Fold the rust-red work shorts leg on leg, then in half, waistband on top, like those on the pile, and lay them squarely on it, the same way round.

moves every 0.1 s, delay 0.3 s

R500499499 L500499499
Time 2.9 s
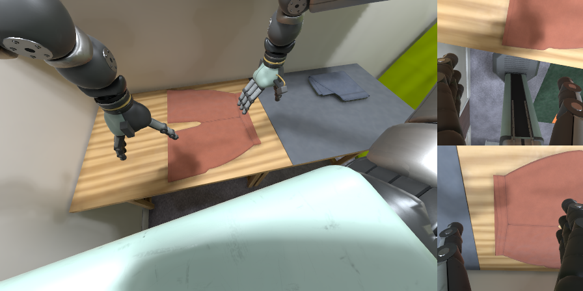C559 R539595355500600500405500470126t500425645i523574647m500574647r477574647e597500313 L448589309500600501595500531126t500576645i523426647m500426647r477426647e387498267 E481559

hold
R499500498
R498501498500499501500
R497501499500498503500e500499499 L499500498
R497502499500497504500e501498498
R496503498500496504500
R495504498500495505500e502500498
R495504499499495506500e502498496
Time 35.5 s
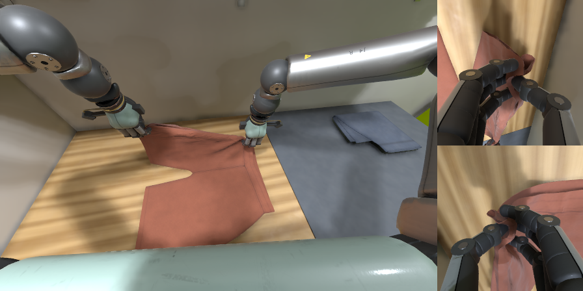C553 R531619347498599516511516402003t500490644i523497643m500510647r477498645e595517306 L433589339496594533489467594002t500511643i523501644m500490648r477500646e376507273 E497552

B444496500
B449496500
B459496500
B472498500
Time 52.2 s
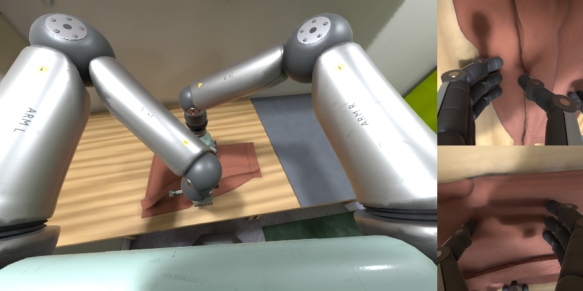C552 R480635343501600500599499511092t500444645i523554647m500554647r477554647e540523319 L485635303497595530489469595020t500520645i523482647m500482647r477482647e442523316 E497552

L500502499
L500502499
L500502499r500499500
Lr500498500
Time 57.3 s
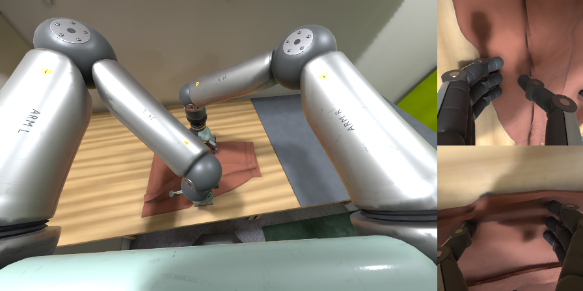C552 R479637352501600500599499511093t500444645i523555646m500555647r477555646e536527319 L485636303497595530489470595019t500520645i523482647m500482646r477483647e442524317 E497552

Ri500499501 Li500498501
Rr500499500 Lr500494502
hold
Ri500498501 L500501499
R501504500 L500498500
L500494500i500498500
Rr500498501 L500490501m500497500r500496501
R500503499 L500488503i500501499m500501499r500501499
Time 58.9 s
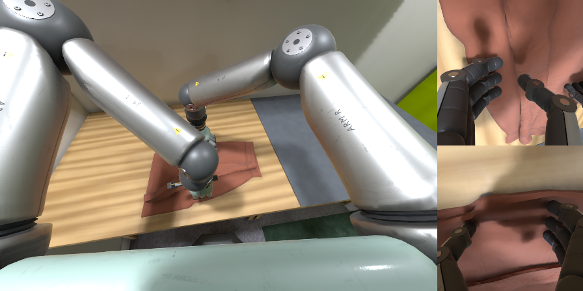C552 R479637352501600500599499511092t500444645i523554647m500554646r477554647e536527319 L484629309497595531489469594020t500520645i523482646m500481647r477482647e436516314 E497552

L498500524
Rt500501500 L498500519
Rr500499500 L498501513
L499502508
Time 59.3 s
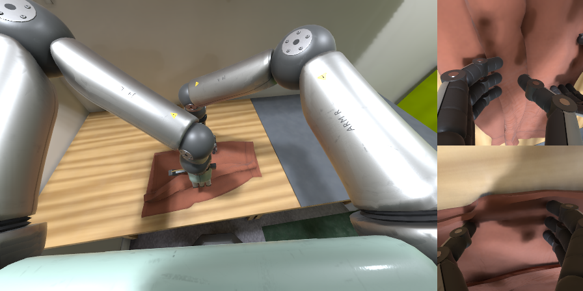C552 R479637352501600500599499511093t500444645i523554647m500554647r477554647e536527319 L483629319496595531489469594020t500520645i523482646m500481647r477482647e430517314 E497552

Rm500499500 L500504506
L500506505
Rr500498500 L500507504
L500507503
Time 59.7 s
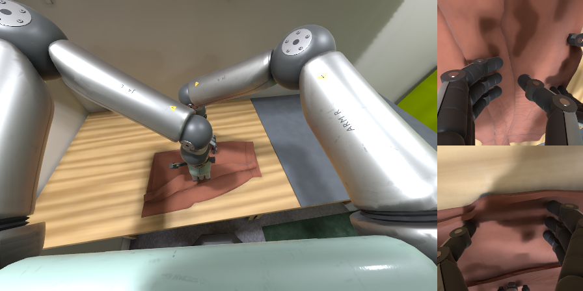C552 R479637352501600500599499511093t500444645i523554647m500554647r477554647e536527319 L482630325496595531489469594020t500520645i523482646m500481647r477482647e427519314 E497552

L500507501
R500503499 L500507500e504502501
Le501502501
hold
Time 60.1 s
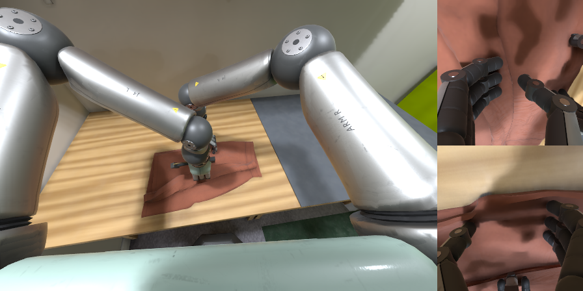C552 R479637352501600500599499511093t500444645i523554647m500554647r477554646e536527319 L482634326496595531489468594020t500520645i523482646m500481647r477482647e427521315 E497552

hold
Li500499501
Rt500502501
Lm500500499
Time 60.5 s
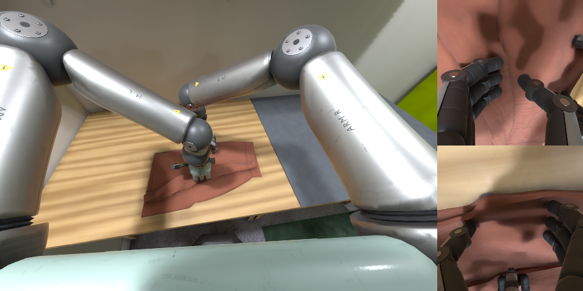C552 R479637352501600500599499511093t500444645i523554647m500554647r477554646e536527319 L482635326496595531489469594019t500520645i523483646m500482647r477482646e428522315 E497552

hold
L501501497
L501500494
Rr500499500 L501500493i500498501m500500501
L501500493r500498501
L501500492
Rt500501500 L502500491m500499501
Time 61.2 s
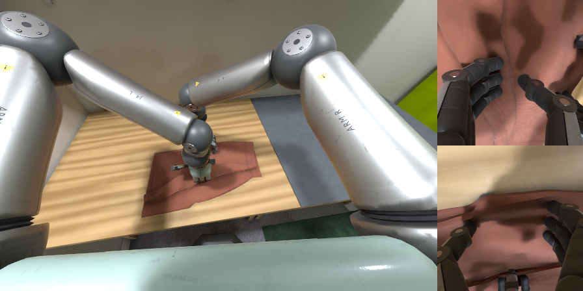C552 R479637352501600500599499511092t500444645i523554647m500554647r477554646e536527319 L482635324496595531489468594019t500520645i523483647m500483646r477483646e428522315 E497552

L502500490
Ri500497501 L501501490i500498500
L501500491m500498500
L501500491
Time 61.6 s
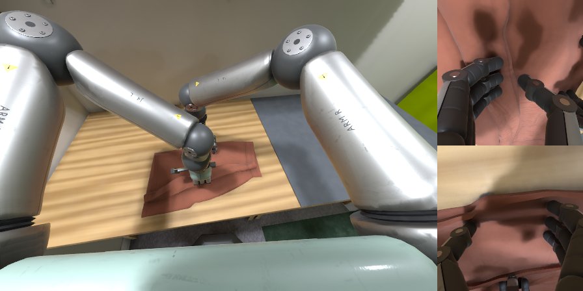C552 R479637352501600500599499511093t500444645i523554647m500554647r477554646e536527319 L483635321496595531489468594018t500520645i523482647m500483647r477483647e430522315 E497552

Ri500497500r500498501 L501500490
Rm500498500 L501500490r500498500
L502500490m500498500
L502500490m500498501
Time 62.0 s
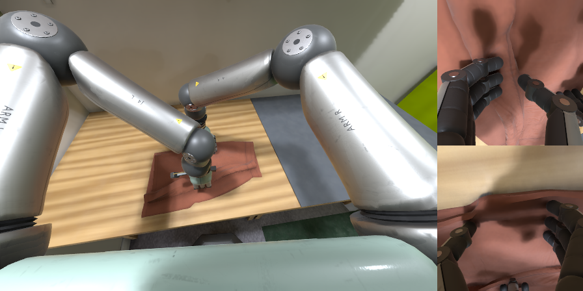C552 R479637352501600500599499511093t500444645i523554647m500554647r477554646e536527319 L483635317497595531489469594019t500520645i523482646m500483646r477482647e432522316 E497552

L501500490
Rr500499500 L501500491m500500501r500501500
L501500491m500501500r500501500
Rt500502499 L501500491
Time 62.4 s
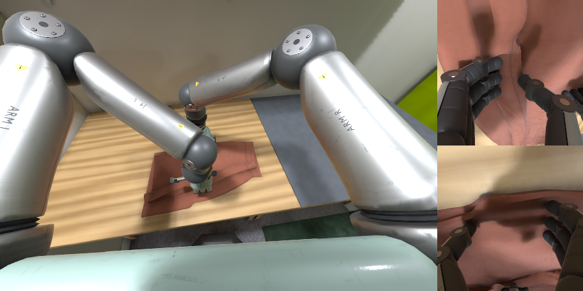C552 R479637352501600500599499511092t500444645i523554647m500554647r477554647e536527319 L484635313496595531489469594021t500520645i523482647m500481647r477481647e434522316 E497552

Ri500498500m500499499 L501500491
Rm500499500 L501500491
L501500492
Rt500501501 L501501492
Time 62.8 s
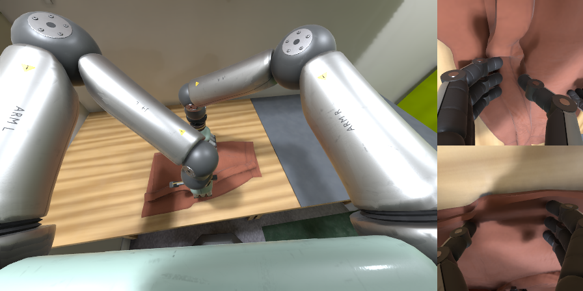C552 R479637352501600500599499511092t500444644i523554646m500554646r477554647e536527319 L484635309497595531489469594019t500520645i523482647m500482647r477482647e437522316 E497552

R500504500 L501501493
Ri500498501 L501500494i500500501
Rm500499501 L501500496
Li500501500
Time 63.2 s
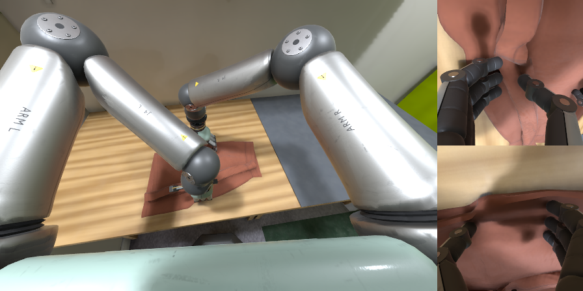C552 R479637352501600500599499511092t500444644i523554646m500554646r477554647e536527319 L484635306497595531489469594020t500520645i523481647m500482647r477482647e439522316 E497552

L500500499
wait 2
R501503499 L500499500
Rt500501501 L500497500
L500495500
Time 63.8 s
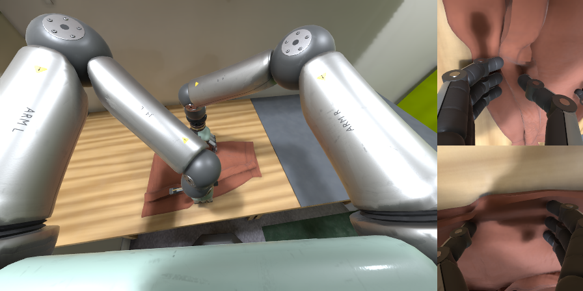C552 R479637352501600500599499510092t500444645i523554647m500554647r477554647e535527319 L484635305497595531489469594020t500520645i523483647m500482647r477482647e441523316 E497552

L500494499
Ri500498500 L500494500
L501494501
L500494501
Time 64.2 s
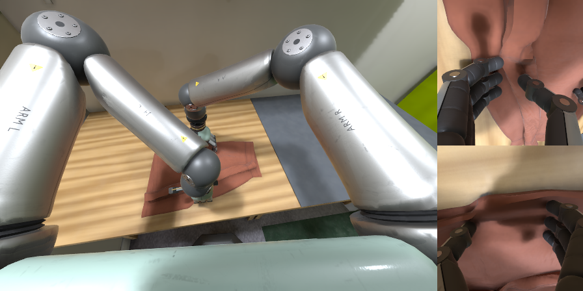C552 R479637352501600500599499511092t500444645i523554647m500554647r477554647e536527319 L484634305497595531489469594020t500520645i523483647m500482647r477482647e440522316 E497552

L500494500
L500494501499500501500
Rt500502500 L500494502
L500495503
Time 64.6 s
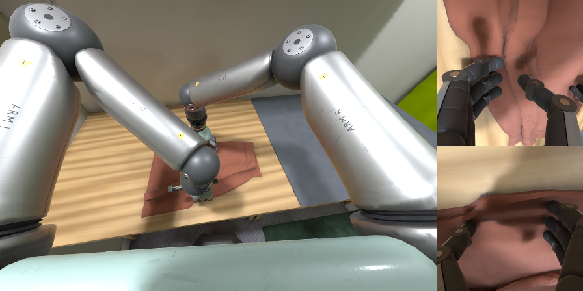C552 R479637352501600500599499511092t500444645i523554647m500554647r477554647e536527319 L484631305497595531489469594020t500520645i523483647m500482647r477482647e439519315 E497552

Ri500499500m500500499 L500497504
L500498505
L499499505
L499498504
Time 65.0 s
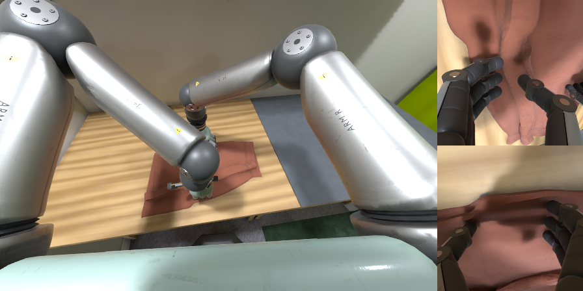C552 R479637352501600500599499511092t500444645i523554647m500554647r477554647e536527319 L484629307496595530489469595020t500520645i523483647m500482647r477482647e437518314 E497552

L499498504
Rt500501500m500500501 L500499505
L500499505
R500504500 L500499505
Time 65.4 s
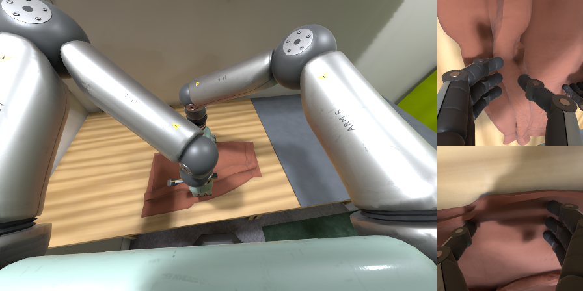C552 R479637352501600500599499511092t500444645i523554646m500554646r477554647e536527319 L484629309496595530489469595020t500520645i523483647m500482647r477482647e435518314 E497552

L500499505
L499499505
Rt500501500i500498501 L499499505
L500499505
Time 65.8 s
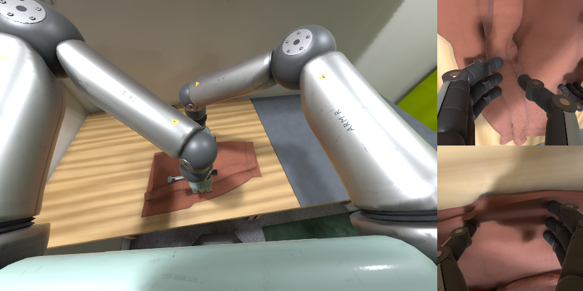C552 R479637352501600500599499511093t500444645i523554646m500555647r477554647e536527319 L484629312496595530490469595020t500520645i523483647m500482647r477482647e433518314 E497552

L500499505
L500500505
L500500505
Rm500499500 L499500505
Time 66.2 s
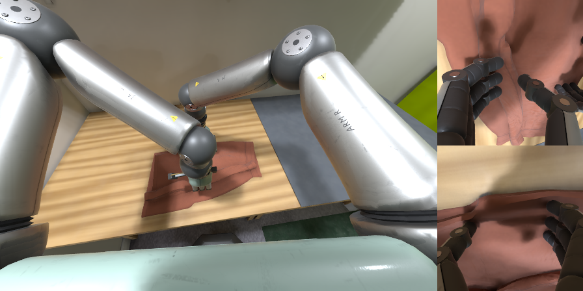C552 R479637352501600500599499511093t500444645i523555647m500555647r477554647e536527319 L483628314496595530489469595020t500520645i523483647m500482647r477482647e431518314 E497552

L499501505
L500503504
Rt500501500 L500504503
Ri500498500m500499501 L500504503
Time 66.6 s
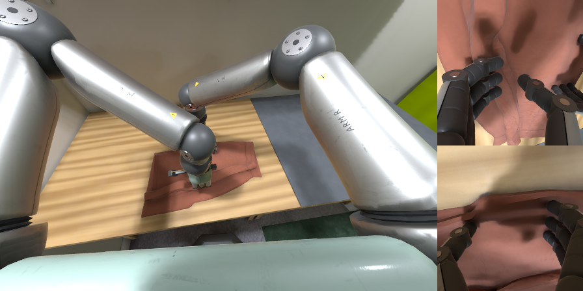C552 R479637352501600500599499511093t500444645i523554647m500554647r477554647e536527319 L483629316496595530489469595020t500520645i523483647m500482647r477482647e430518314 E497552

L500504502
L500505501
L500505501
L500505501
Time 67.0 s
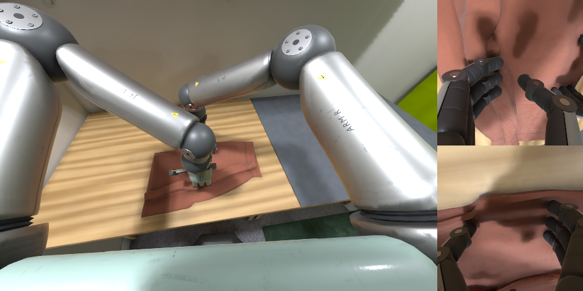C552 R479637352501600500599499510093t500444645i523554647m500554647r477554647e536527319 L483631318496595530489469595020t500520645i523483647m500482647r477482647e430520315 E497552

L500505501
Rm500499500 L500505500
L501505500
Rr500498501 Li500499500
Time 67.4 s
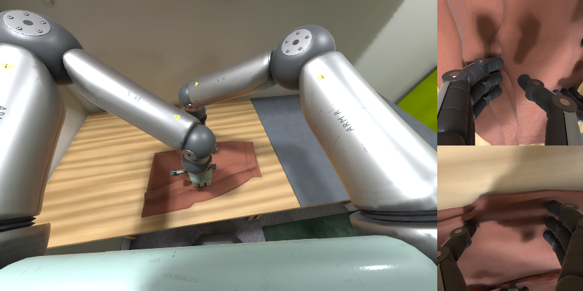C552 R479637352501600500599499510093t500444645i523554647m500554647r477554647e536527319 L483633319496595530489469595020t500520645i523483647m500482647r477482647e430522316 E497552

hold
L500500499
Ri500498500
Rr500498500
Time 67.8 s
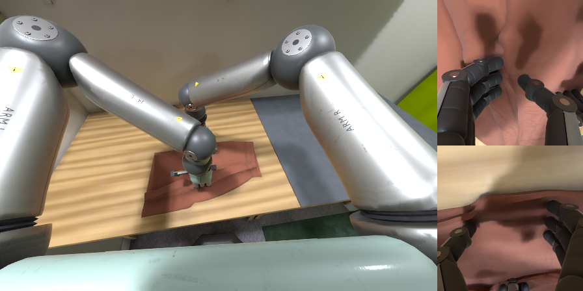C552 R479637352501600499599499510093t500444645i523554646m500554647r477554647e536527319 L483634319496595531489469595019t500520645i523482647m500482647r477483647e430523316 E497552

hold
Lm500500499r500499500
Rm500499500
Ri500498501 L501501498i500499500
L501501496
Rt500501501 L501500493m500499501
L501500492m500499501
L501501492
L501501492
